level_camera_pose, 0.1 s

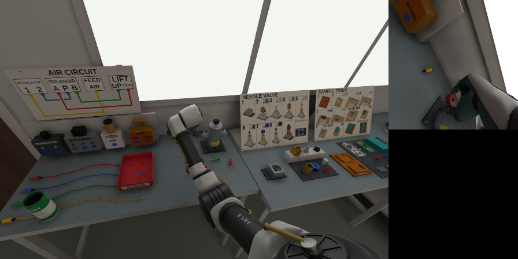R 23 514 623, 39 91 16, -40 1 92, 12, tips 15 28 124, 16 65 125, 6 45 63, -10 43 56, -22 42 51. Base. Head -33 35. Camera 624, 2 62 79, 100 -3 0
R506628406539591516460501592012t500500500i500500500m500500500r500500500l500500500 B500500500 E500500

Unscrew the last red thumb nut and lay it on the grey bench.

R504639405536591522448500585000t502518494i502482495m500499500
